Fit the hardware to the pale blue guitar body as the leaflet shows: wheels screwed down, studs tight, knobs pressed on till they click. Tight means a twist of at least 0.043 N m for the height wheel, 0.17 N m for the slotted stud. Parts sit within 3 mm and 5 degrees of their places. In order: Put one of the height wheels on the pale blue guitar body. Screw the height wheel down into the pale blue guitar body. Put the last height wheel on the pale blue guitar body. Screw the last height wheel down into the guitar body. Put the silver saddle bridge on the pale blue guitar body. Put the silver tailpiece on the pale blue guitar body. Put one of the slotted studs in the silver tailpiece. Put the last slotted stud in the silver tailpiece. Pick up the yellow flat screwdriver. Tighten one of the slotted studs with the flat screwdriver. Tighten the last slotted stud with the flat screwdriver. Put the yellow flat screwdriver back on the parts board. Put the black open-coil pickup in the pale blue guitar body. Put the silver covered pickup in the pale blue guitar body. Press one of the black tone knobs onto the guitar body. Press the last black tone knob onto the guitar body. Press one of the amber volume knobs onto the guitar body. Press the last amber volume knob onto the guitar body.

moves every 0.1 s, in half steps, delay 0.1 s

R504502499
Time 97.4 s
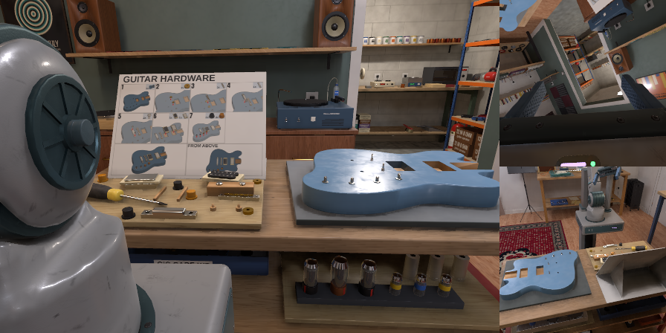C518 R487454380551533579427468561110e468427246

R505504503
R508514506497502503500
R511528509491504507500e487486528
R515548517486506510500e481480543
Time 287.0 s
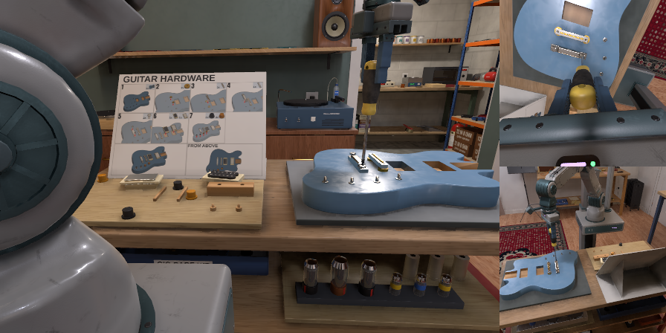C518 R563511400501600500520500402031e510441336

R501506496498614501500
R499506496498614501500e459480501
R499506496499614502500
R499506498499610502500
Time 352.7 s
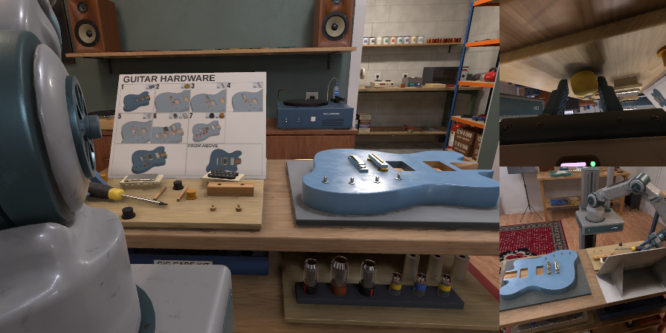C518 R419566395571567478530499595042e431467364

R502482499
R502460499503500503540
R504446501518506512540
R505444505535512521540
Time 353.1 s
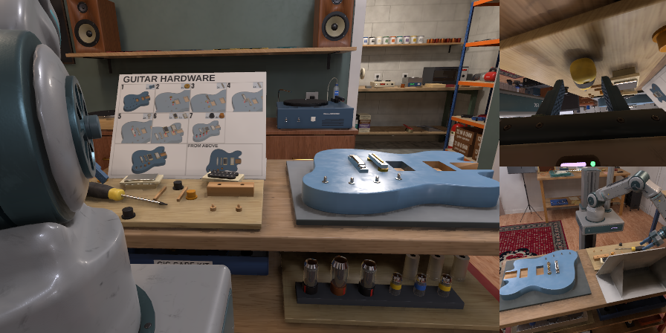C518 R418560395570568479531498595068e432464362

R510452507547514533522
R517462510549514540500e546420443
R524472512548514545500
R527478515547514549500
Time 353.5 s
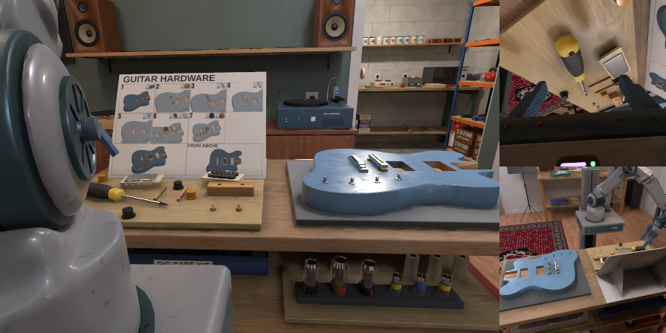C518 R420550397549587499543477587104e443445351

R529482515544514552500
R533484516542514553500
R542486515538518554500
R550488517533522553500
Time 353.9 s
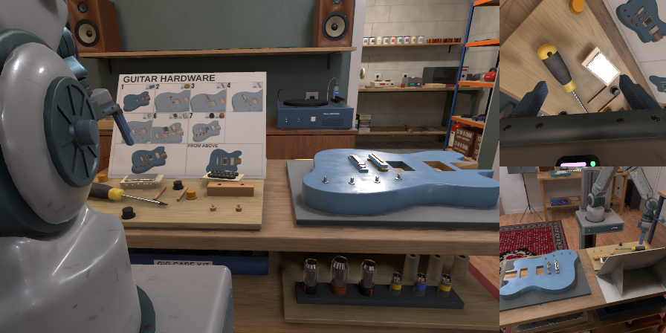C518 R427546400516596525562471573104e457430335

R576488518526534547500
R601492520515546539500
R619496519505554532500
R629500516499558525500
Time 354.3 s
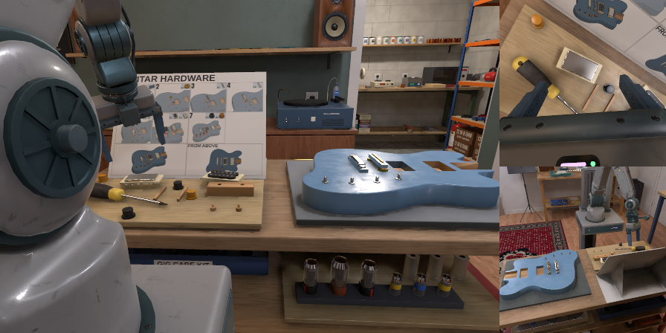C518 R443544404495592539586484548104e468424325

R629502516493560512500
R626504513492560500500
R613506512496556493500
R603510513502550491500
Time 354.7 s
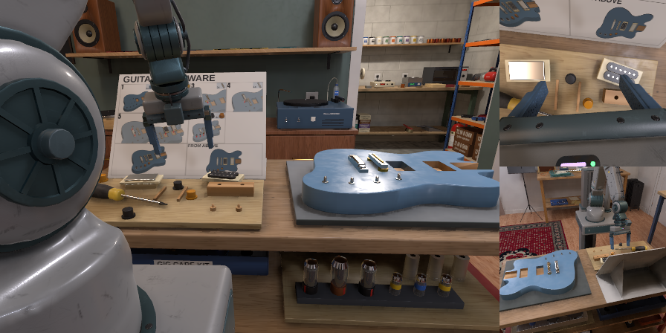C518 R469545407505593536599492507104e476425326

R589516513508542498500
R572522513512534505500
R550528509513526511500
R531532506511520511500
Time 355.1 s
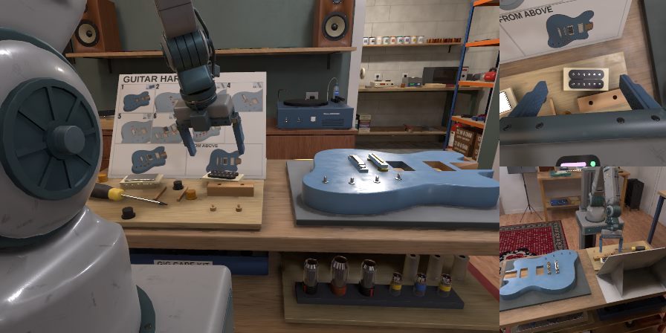C518 R485549410515591539597493478104e474427331

R516522504508512508500
hold
hold
hold
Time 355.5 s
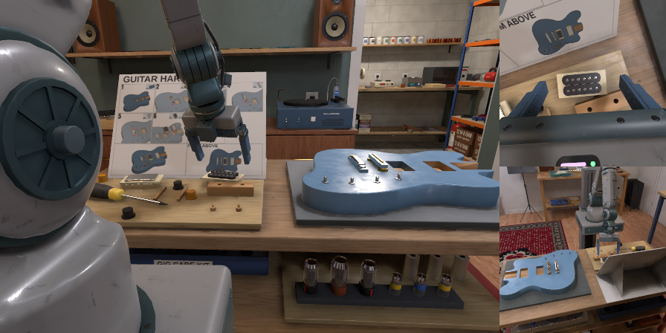C518 R487552410514590542596499470104e475429334

hold
hold
R505512503498498501500
R502522506
R502528506499498502500
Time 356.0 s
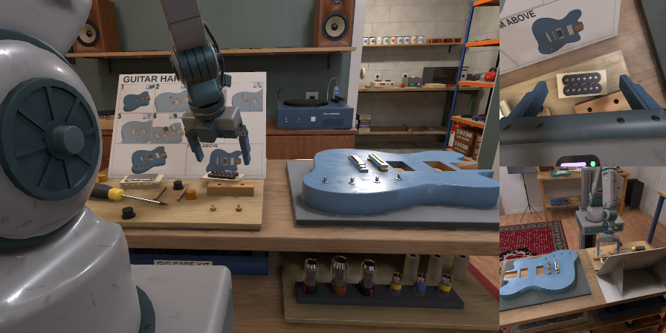C518 R487554410513590542596499471104e475429335

R503528503499498502500
R507526502
R505524503
R502522501
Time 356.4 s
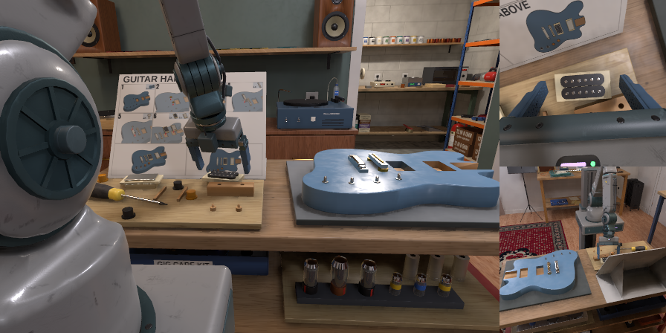C518 R486559411512590542596500472104e475432339

R504520499
R506516500
R504512501
hold
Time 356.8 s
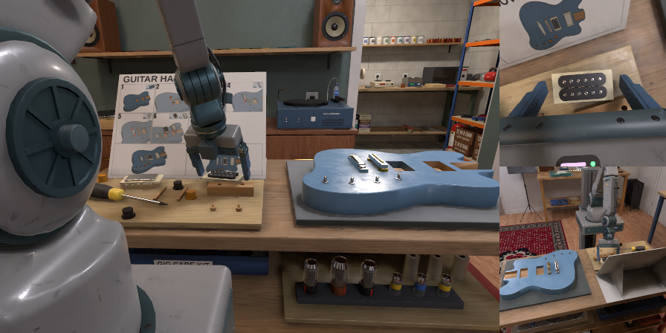C518 R486562411512590542596500472104e474434342

R504504501
hold
R504502501500500500480
R504502501
hold
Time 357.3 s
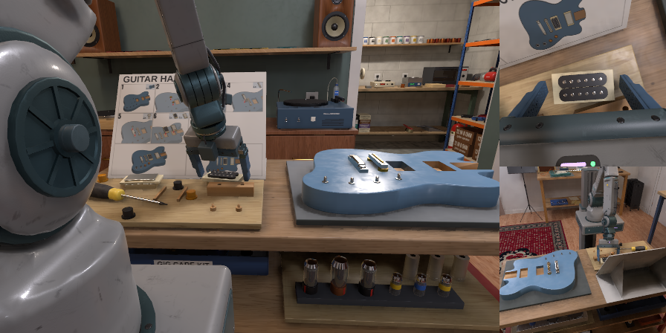C518 R486563411512590542596500472100e473434343

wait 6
R505504503
hold
hold
R506484500
R506462500
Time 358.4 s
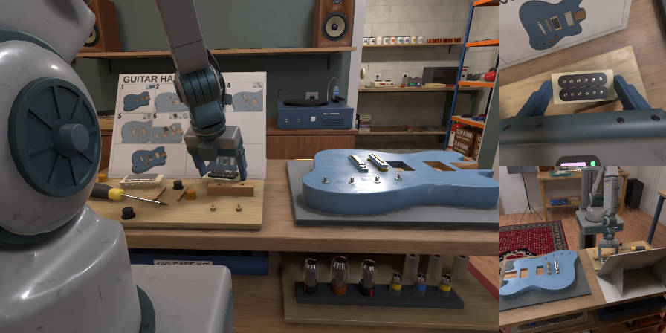C518 R486563411512590542596500472089e473435343

R508442500496508501500
R515432500495518504500
R534428501495526504500e488470449
R560430498497530505500e491476455
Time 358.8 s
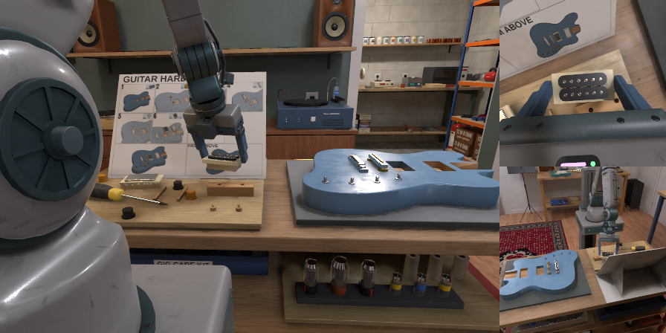C518 R488550411515591539593500464089e476429334

R591444498500536506500e498484469
R610460500504538507500e507492481
R621478503509538510500
R625490502512538513500
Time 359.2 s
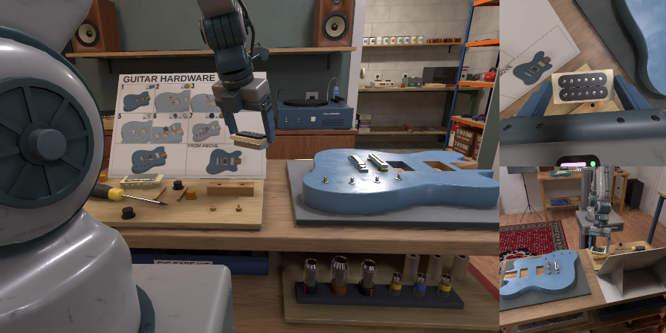C518 R506539411520591535581505441089e481426328

R625498500513538515500
R625502500511538516500
R625502500508536514500
R627502500508536514500
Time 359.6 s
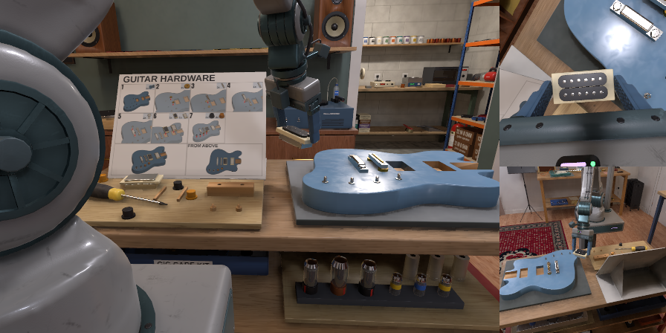C518 R532538411520591537560519422089e494430328

R626502498503540510500
R626502496495542505500
R619504496487540497500
R616506492479540491500
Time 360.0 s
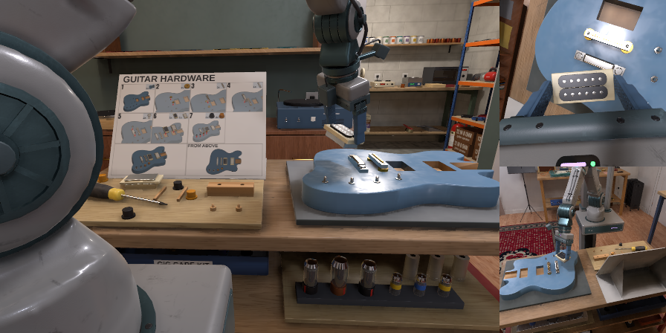C518 R558538411524592530534521408089e505436332

R606508493476538488500
R594508494477536486500
R581512494483530484500
R567516496487526485500e482528540
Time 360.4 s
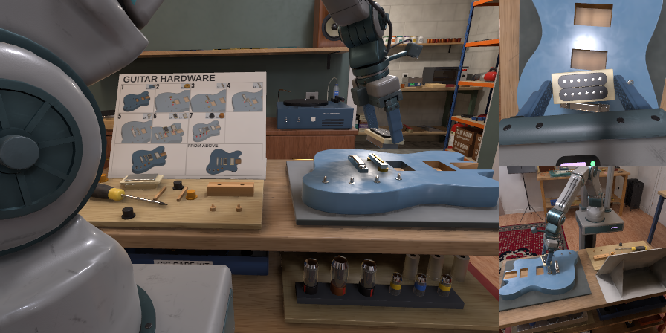C518 R579540409536593507509505400089e507448346

R549524497493520490500e481520530
R533528499496514493500e475510523
R516520500499508496500
hold
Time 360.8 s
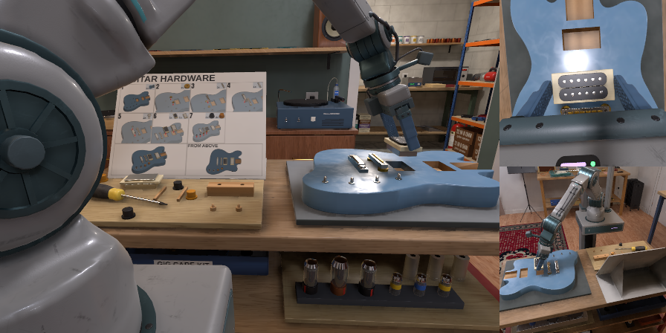C518 R588544408543590498496500400089e509457354

hold
R502502501
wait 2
R502512501
R502524501498502501500
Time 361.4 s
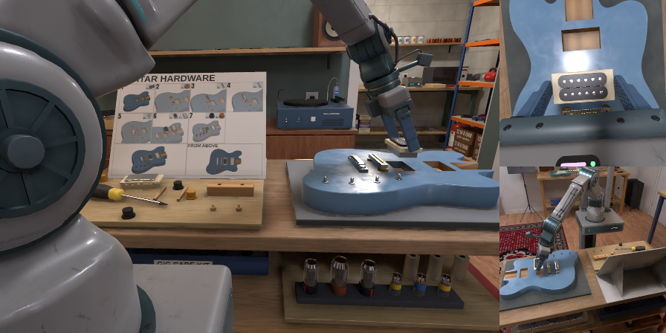C518 R588545408543590498495500400089e509458354

R502530501
R502528501
R504526501
R504524501
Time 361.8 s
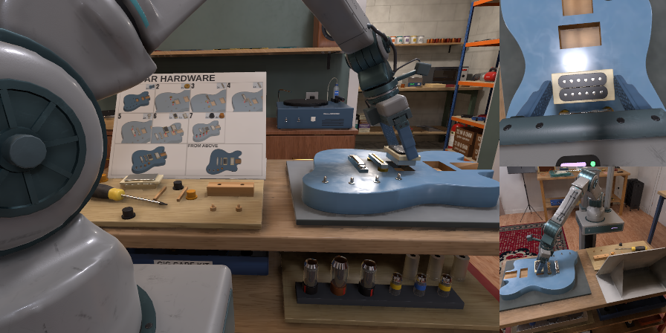C518 R588550408543590497494499400089e510460356

R503522503
R502520501
R502516501
R502512501
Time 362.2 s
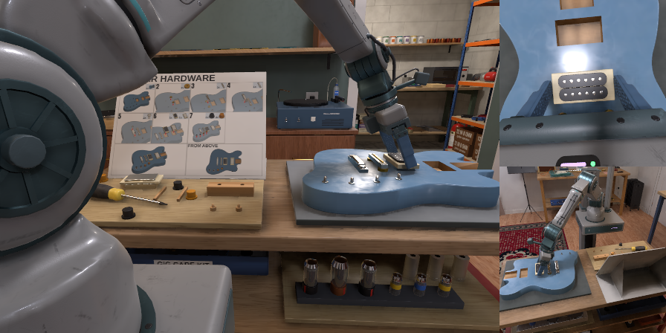C518 R588554408543590497494499400089e511462357

R502508501
hold
R502504501499500502500
hold
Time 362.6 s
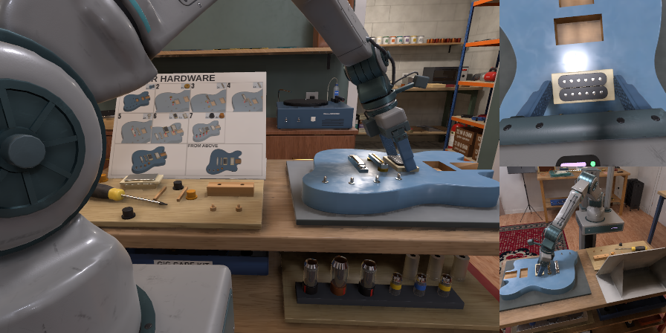C518 R588555408543590497494500400089e511462357

hold
R502506501500500500514
R502506501500500500510
hold
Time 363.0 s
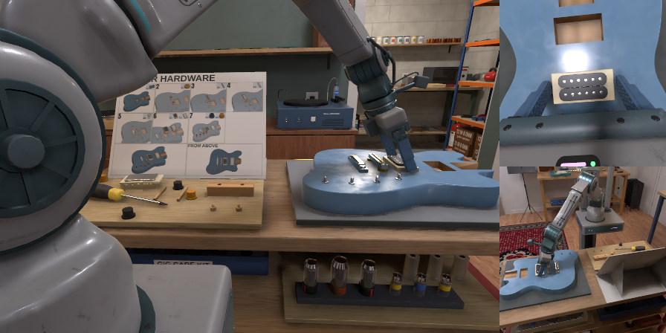C518 R587555408543590497494500400103e511462357

hold
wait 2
R502480501
R499460502499496502461
R474452503494482508500
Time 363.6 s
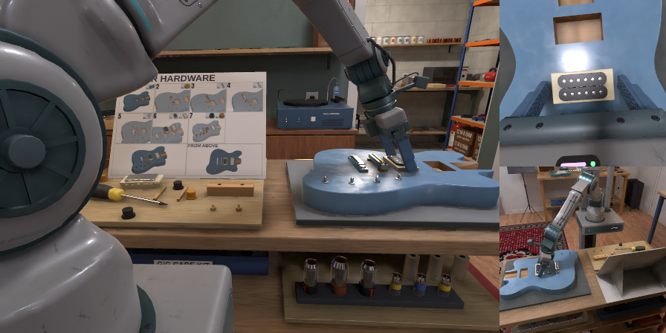C518 R587554408543590497494499400099e511462357

R447462504489466513500
R421474508493450519500
R405484508498440521500
R399492510505436519500
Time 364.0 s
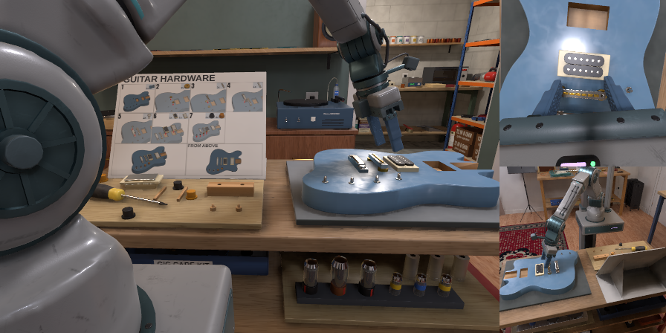C518 R577545409535594501517495402060e508453351

R396498513511434516500
R395500511515434508500
R397502510517434501500
R395502511517434493500
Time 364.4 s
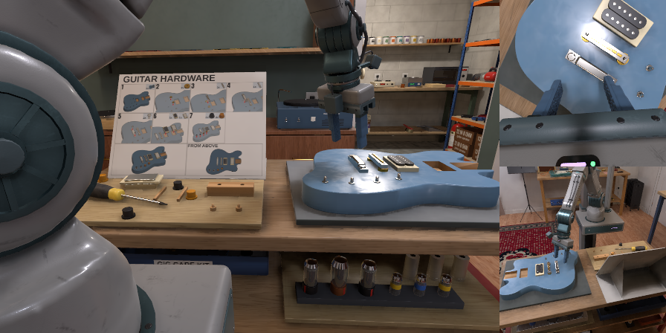C518 R555544411521596520560504420060e507441338

R394502509513434486500
R394500507505434482500
R393502505498436478500
R395502504493436475500
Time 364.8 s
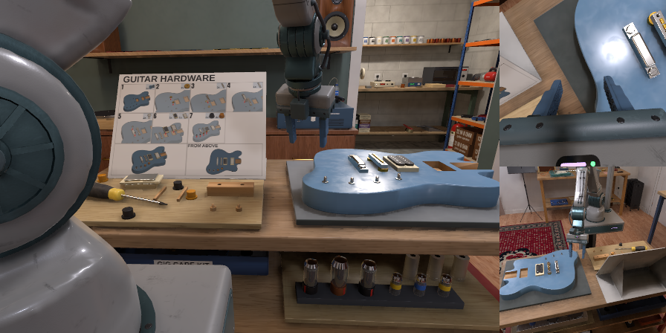C518 R532544412515592537591502458060e503433329

R395502502491438474500
R397502502489438474500
R395502502489438474500
R395502502487436477500
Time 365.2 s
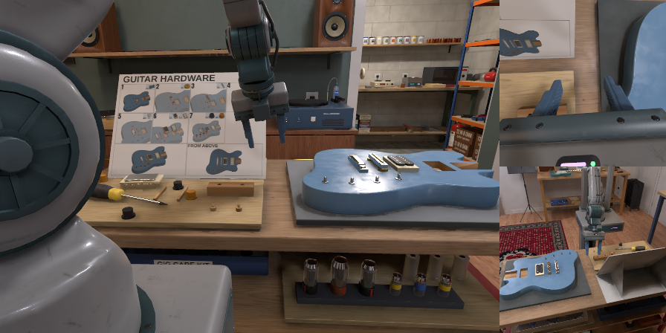C518 R509544413515591539598482503060e491429329

R394502500484436480500e447490502
R396502500478438488500e473498508
R398504499474438497500e492506515
R399504497471438508500
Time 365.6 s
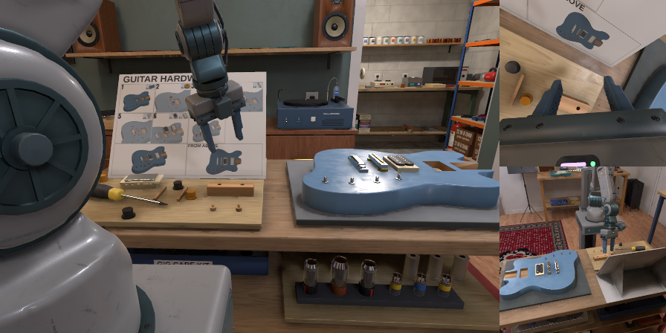C518 R486544413512593535582471549060e485428329

R401504496471438516500
R403504496475440523500
R403506496479442529500
R405508495484442533500
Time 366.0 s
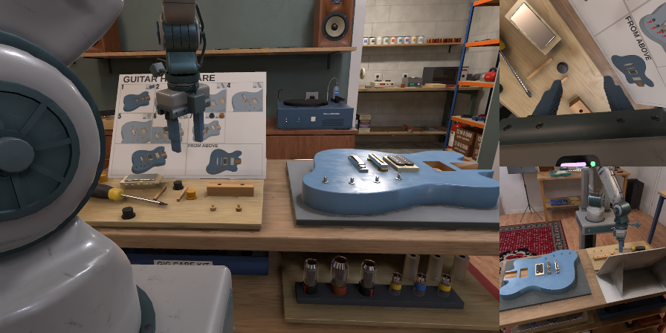C518 R464544412492598517553490584060e493433334

R408512497491444536500
R418518498499450534500
R434524500504456528500
R456530500507464519500
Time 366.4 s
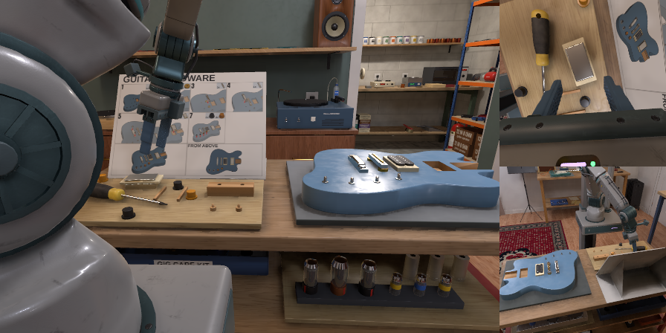C518 R444546411466594502516504599060e505444344

R475532501508474514500
R490522501507486509500
R500510500
R504504499500500500500
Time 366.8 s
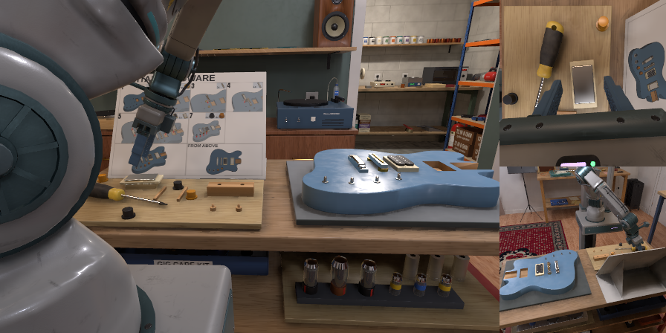C518 R437552411457590498495500600060e511453349

R504502499
hold
R502504501
R502514501
